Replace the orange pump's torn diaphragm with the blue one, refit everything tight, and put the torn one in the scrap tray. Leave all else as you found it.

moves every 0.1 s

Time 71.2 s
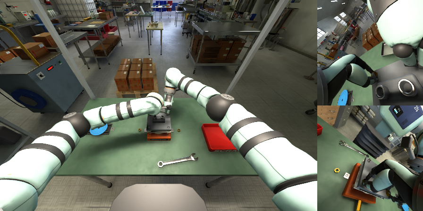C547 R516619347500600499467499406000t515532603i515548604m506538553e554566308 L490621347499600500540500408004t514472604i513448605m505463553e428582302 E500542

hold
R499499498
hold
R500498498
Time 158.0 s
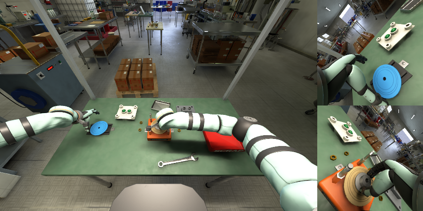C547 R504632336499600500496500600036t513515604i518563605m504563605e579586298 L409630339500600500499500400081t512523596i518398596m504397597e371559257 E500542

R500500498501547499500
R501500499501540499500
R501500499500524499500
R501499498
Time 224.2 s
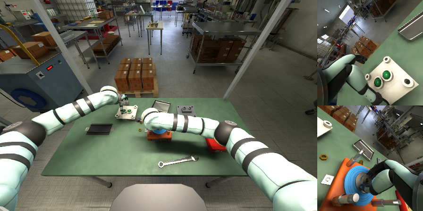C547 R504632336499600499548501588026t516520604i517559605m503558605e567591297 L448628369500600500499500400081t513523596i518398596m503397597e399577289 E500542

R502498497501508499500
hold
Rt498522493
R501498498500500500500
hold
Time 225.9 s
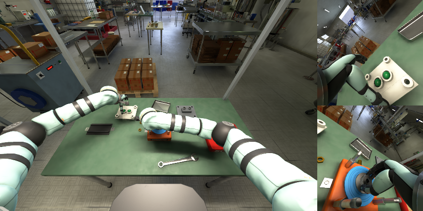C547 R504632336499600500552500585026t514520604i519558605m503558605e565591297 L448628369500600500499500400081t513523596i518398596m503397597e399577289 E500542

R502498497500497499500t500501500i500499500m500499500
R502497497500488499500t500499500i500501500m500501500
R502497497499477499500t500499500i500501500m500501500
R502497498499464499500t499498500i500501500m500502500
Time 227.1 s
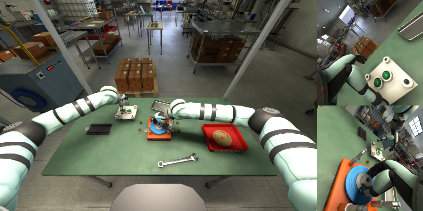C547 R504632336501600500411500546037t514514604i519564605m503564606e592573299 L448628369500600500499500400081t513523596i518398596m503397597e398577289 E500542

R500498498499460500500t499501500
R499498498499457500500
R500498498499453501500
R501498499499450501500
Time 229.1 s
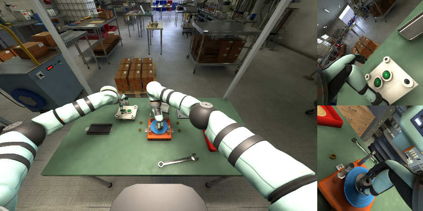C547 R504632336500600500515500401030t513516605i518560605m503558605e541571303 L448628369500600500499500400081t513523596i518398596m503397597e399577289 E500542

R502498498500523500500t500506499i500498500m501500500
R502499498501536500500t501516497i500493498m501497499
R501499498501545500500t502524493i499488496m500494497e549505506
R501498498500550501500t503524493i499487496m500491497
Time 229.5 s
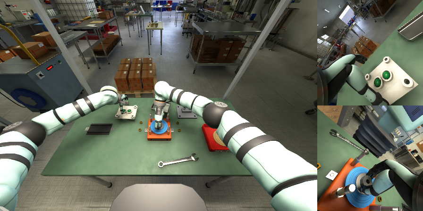C547 R504632336501600501465501406027t512519604i518557605m504558605e556573305 L448628369500600500499500400081t513523596i518398596m503397597e399577289 E500542

R501498497500551501500t503524493i499486496m500490497
R500498497500552501500
R500498498500552501500e548502490
R501499498500551501500
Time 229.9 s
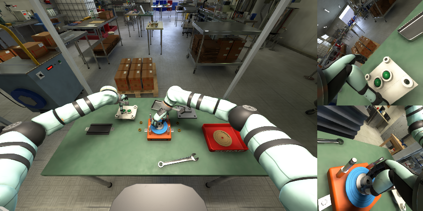C547 R504632335501600500409501459026t512519604i518557605m503558605e579575302 L448628369500600500499500400081t513523596i518398596m503397597e398577289 E500542

R501499498501550501500
R501499499501548500500
R501498500500544501500
R502498500500541501500
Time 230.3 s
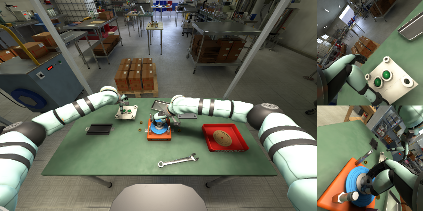C547 R504632336501600500404501529026t512520604i518557605m503559605e590570301 L448628369500600500499500400081t513523596i518398596m503397597e399578289 E500542

R503499500501540500500
R503499500501543500500
R503498500501546501500
R503498499501549500500
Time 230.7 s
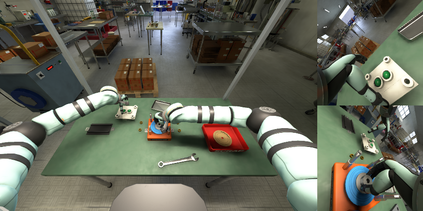C547 R504632336500600499441501581026t513520604i518558605m503559606e590575299 L448628369500600500499500400081t513523596i518398596m503397597e399578289 E500542

R503498498501551500500
R502498498502551500500t502521493i499483495m501489496
R502498498501551499500
R502498498501547499500
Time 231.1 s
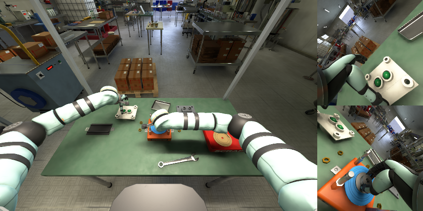C547 R504632336499600499515501599026t515520604i519559605m503558605e575584300 L448628369500600500499500400081t513523596i518398596m503397597e399577289 E500542

R502498498501540499500e465508501
R502498498501524499500
hold
hold
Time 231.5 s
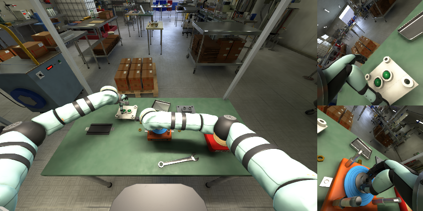C547 R504632336500600500551500586026t516520604i519559605m504558605e566586300 L448628369500600500499500400081t513523596i518398596m503397597e399577289 E500542

Rt499522493
R501498498500500500500
hold
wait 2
Rt499519495i498486496m500492497
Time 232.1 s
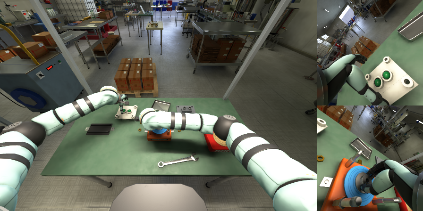C547 R504632336500600500551500586026t515520604i519559605m504558605e566586300 L448628369500600500499500400081t513523596i518398596m503397597e399577289 E500542

R502498498500498500500t499508499i499494499m500496499
R502497498500488500500t500499500i500501500m500501500
R502497497500477500500
R502497498500464500500t499499500i500501500m500502500
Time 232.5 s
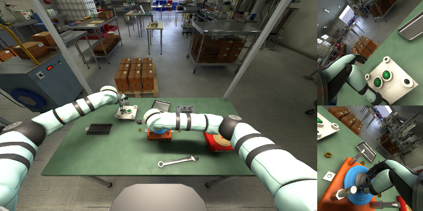C547 R504632335500600500528500596030t516518605i519562606m503560606e570586300 L448628369500600500499500400081t513523596i518398596m503397597e399577289 E500542

R501497499500454500500t499498500i500501500m500502500
R500498499500450500500t500496500i500503500m500504500
R501499500499448500500e535480498
R501498500499449500500
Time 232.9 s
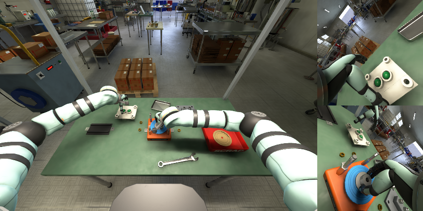C547 R504632336501600499453501588036t516515605i519564606m503563606e586579299 L448628369500600500499500400081t513523596i518398596m503397597e398577289 E500542

R500498500500451500500t500499500
R500499500499454501500t498500500i500499500
R500498499499458501500i499499500
R500497498500461501500
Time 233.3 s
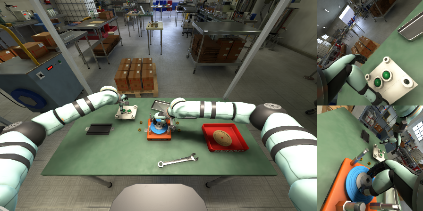C547 R504632336501600500408500539037t514515605i518564606m503564606e591570300 L448628369500600500499500400081t513523596i518398596m503397597e398577289 E500542

R500498498499462500500t499500500
R500499498499458500500
R500498498500454500500
R500498498499451501500
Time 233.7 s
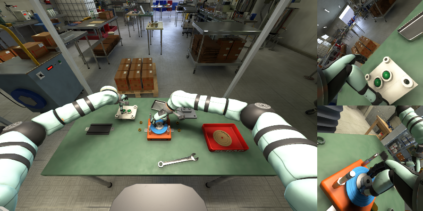C547 R504632335501600500403501475037t513515605i518564606m503564606e585572302 L448628369500600500499500400081t513523596i518398596m503397597e398577289 E500542

R501498499499449500500
R501498499500448500500
R501499499500448500500
R500499499500448500500
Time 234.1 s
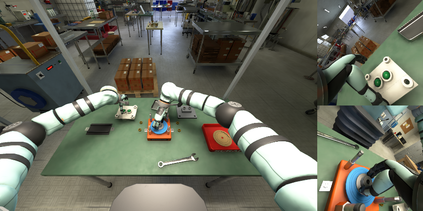C547 R504632335499600499450499413037t513515605i518564606m503564606e565573305 L448628369500600500499500400081t513523596i518398596m503397597e398577289 E500542

R500498499501449499500
R501499499501453498500
R502499499501459498500
R502498498501476499500
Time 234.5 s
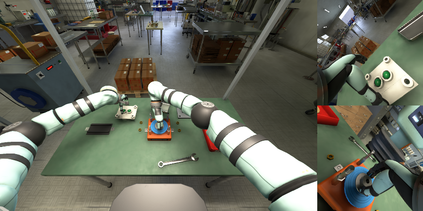C547 R504632336499600499513499401037t513515605i518564606m503564606e542571303 L448628369500600500499500400081t513523596i518398596m503397597e399577289 E500542

R502498498501492499500
Rt499501500
hold
Rt499503500i500496500m500496500
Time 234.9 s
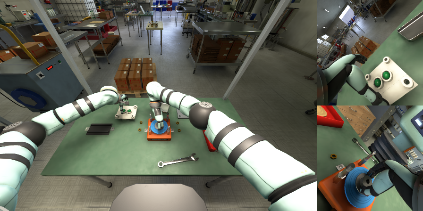C547 R504632336500600500516500401036t513515605i518564606m503564606e540571303 L448628369500600500499500400081t513523596i518398596m503397597e398577289 E500542

Rt500505500i500494500m500494500
Rt500502500i500493500
Ri500498500m500499500
R502498498500502500500t501510498i500494498m500498499
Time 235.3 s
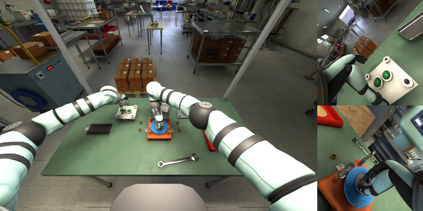C547 R504632336500600500516500401030t513516605i518559606m503559606e540571303 L448628369500600500499500400081t513523596i518398596m503397597e399577289 E500542

R502498498500512500500t501520495i499488496m500495498
R501498498500523500500t502525492i499485495m500493497
R501498497501536500500
R501498497501546500500t502521494i499486496m501493498
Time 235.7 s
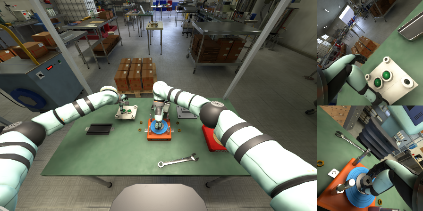C547 R504632336501600500473501404026t512519604i518557605m503558605e550572305 L448628369500600500499500400081t513523596i518398596m503397597e398577289 E500542

R501498497500550501500t502519495i499488496
R501498497500551501500t503521494i499486496
R500498498500551501500t504523493i499485496m500492498
R500498498501551501500t505525492m500491497
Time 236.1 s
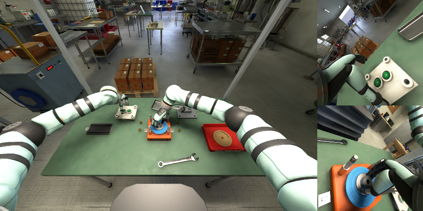C547 R504632335501600500413501451026t511519604i518557605m503558605e574577303 L448628369500600500499500400081t513523596i518398596m503397597e398577289 E500542

R500499498501551501500i499485495
R500499498500551501500
R501498499500547501500
R501498500501542500500
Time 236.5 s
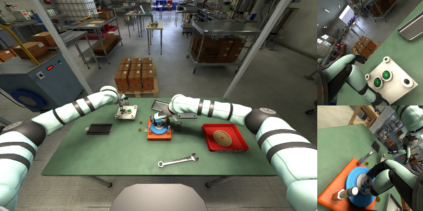C547 R504632335500600500403500522026t512520604i518557605m503559605e590575299 L448628369500600500499500400081t513523596i518398596m503397597e398577289 E500542

R502498501501540500500
R503498501501539500500
R503498501501542500500
R503498500501546500500t502522493i499483495
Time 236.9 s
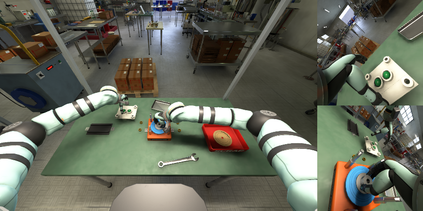C547 R504632336500600499434500575026t514520604i518559605m503559605e591577298 L448628369500600500499500400081t513523596i518398596m503397597e399577289 E500542

R503498499501549500500
R503498499501551499500
R503498499501551499500
R503498498501551499500e459518501
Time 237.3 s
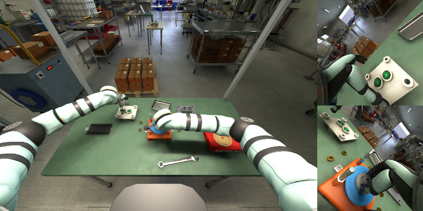C547 R504632335499600499505501600026t515521604i518559606m503559605e580586298 L448628369500600500499500400081t513523596i518398596m503397597e399577289 E500542

R503498498501548499500
R503498498501540498500t498521493i499481494
R503498498501523498500
hold
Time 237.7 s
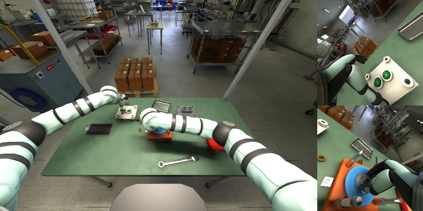C547 R504632336499600500550500586026t515520604i518559606m503559605e566591297 L448628369500600500499500400081t513523596i518398596m503397597e399577289 E500542

hold
R503498497500500499500
hold
Rt497522493
R501498498500500500500
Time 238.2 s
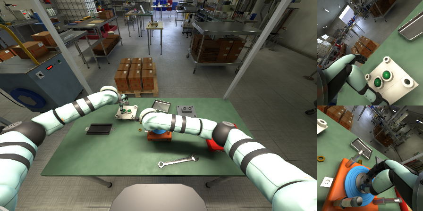C547 R504632335499600500551500586026t515520604i518559606m503559605e566592297 L448628369500600500499500400081t513523596i518398596m503397597e399577289 E500542

hold
hold
hold
R503498497t497519494i500485495m501492497
R503498497500498499500t499508498i500494498m500497499
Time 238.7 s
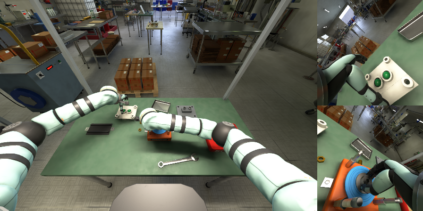C547 R504632336499600500551500586026t515520604i518559606m503559605e565592297 L448628369500600500499500400081t513523596i518398596m503397597e399577289 E500542

R503497497500488498500t500499500i499500500m500501500
R503497497500476499500t500499500i499501500
R503497498499464499500t499498500i499501500m500501500
R502497499499454499500t499498500i500501500m500502500
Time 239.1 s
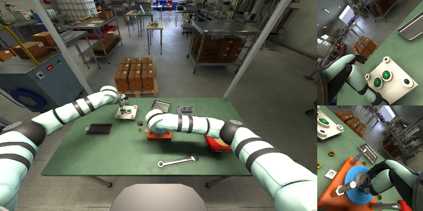C547 R504632335500600500520500598030t515519604i518563606m503560606e574589298 L448628369500600500499500400081t513523596i518398596m503397597e398577289 E500542

R501498500500450500500t500496500i500502500m500504500e539479501
R500499500500449500500
R500499500499449500500
R501499500499451500500
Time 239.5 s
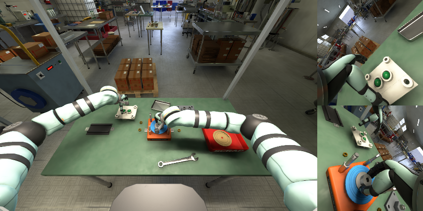C547 R504632336501600500445501584036t515515604i518564606m503564606e588580298 L448628369500600500499500400081t513523596i518398596m503397597e398578289 E500542

R501499499500455501500t499499500
R501500498499462501500t498500500i500499500
R501500499499478501500
hold
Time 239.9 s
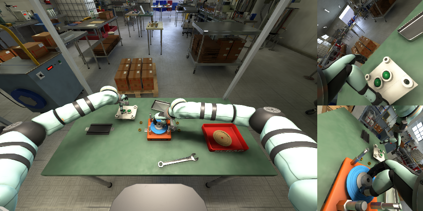C547 R504632336500600500410500544037t513515604i518564606m503564606e592573299 L448628369500600500499500400081t513523596i518398596m503397597e398577289 E500542

R500499499500499500500
hold
hold
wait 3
R500499500
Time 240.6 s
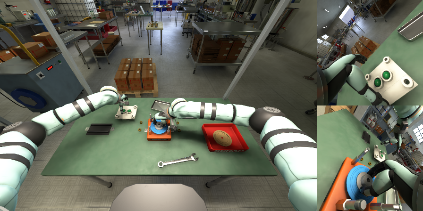C547 R504633336500600500410500543037t513515604i518564606m503564606e592573299 L448628369500600500499500400081t513523596i518398596m503397597e398577289 E500542

hold
R500498499
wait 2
R500499499t500505500i500493499m500494499
R500500499
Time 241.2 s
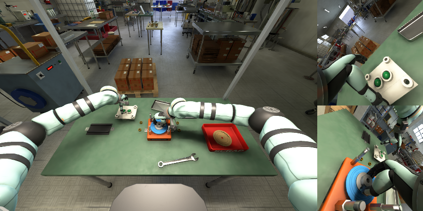C547 R504633336500600500410500543032t513517604i518561606m503561605e591573299 L448628369500600500499500400081t513523596i518398596m503397597e398577289 E500542

Ri500494500m500495500
Rt500499500i500499500m500501500
Rt500512497i500492498m500497499
R501499499500501500500t502525492i500483494m501492497
R501498499500508500500t503533487i499477492m501489496
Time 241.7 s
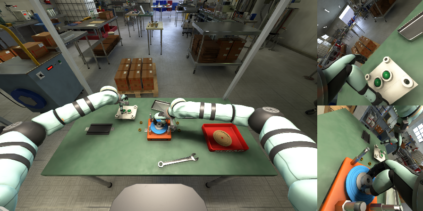C547 R504633336500600500411500545027t513520604i518559605m504559605e591573299 L448628369500600500499500400081t513523596i518398596m503397597e398577289 E500542

R501498499500516500500
R501498499500522500500t505532487i499477492m500489496
R501498499500524500500
R500498499501525500500
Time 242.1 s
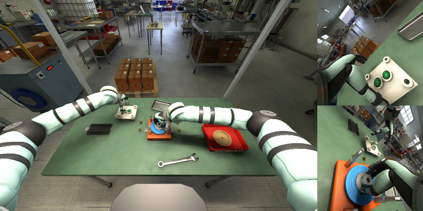C547 R504633336500600500431500572026t512521604i521559605m504559605e591577298 L448628369500600500499500400081t513523596i518398596m503397597e398577289 E500542

R500498499501525500500
R500498499500525500500
R500498498500525500500
R500498498501525500500
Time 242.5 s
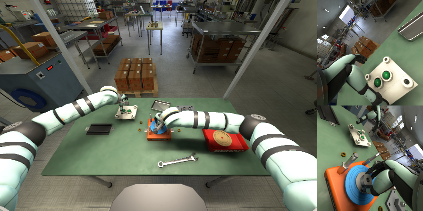C547 R504633336500600500463500593025t510521604i522558605m503558604e586582298 L448628369500600500499500400081t513523596i518398596m503397597e398577289 E500542

R500498499500525500500t508532487
R500498499500525500500
R501498499501526500500t512532486i495478491e480507502
R502498499501526500500
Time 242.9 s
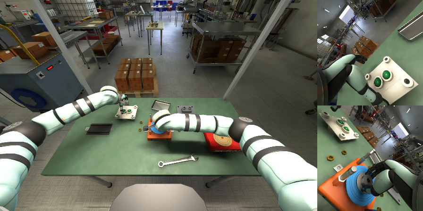C547 R504633336500600500501500600024t509521604i522557605m503559605e579586298 L448628369500600500499500400081t513523596i518398596m503397597e399577289 E500542

R502498499500524500500
R503498499500515500500
Rt512531486m501487495
hold
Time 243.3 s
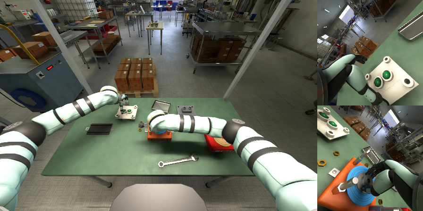C547 R504633336500600500518500598024t510521604i521557605m504560605e574589298 L448628369500600500499500400081t513523596i518398596m503397597e399577289 E500542

hold
R501498499500500500500t512532486i496478491m500487496
hold
hold
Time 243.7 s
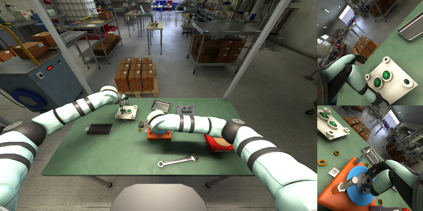C547 R503633336500600500517500598024t511521604i522557605m503559605e573589298 L448628369500600500499500400081t513523596i518398596m503397597e399577289 E500542

hold
R501498499500500500500t512532486i495477491
hold
hold
hold
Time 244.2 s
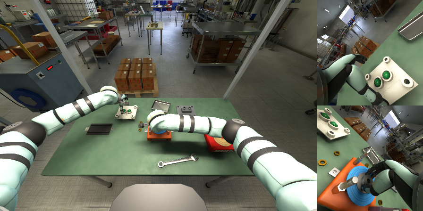C547 R503633336500600500516500599025t512521604i521557605m503559605e573588298 L448628369500600500499500400081t513523596i518398596m503397597e399577289 E500542

R501498499500500500500
Rt512532485
hold
hold
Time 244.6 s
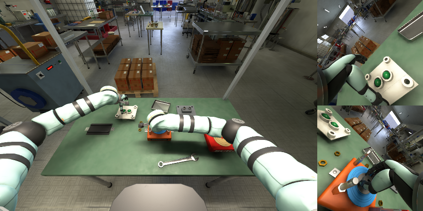C547 R503633336500600500516500599014t527530601i520554605m503558605e573588298 L448628369500600500499500400081t513523596i518398596m503397597e399577289 E500542

Rt500525489i496478490m501486495
Rt490512495i497483492m501491496
Rt490503500i499485493
Rt493498503
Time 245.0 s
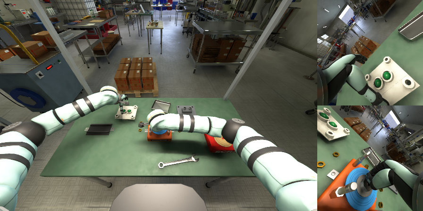C547 R503633336500600500516500599000t521548593i516552604m503555604e574588297 L448628368500600500499500400081t513523596i518398596m503397597e399577287 E500542

Rt495498502i501485494m501494498
Rt494493505i501488496m501496499
Rt493481508i500499499m500502500
Rt493469511i500509501m500507501
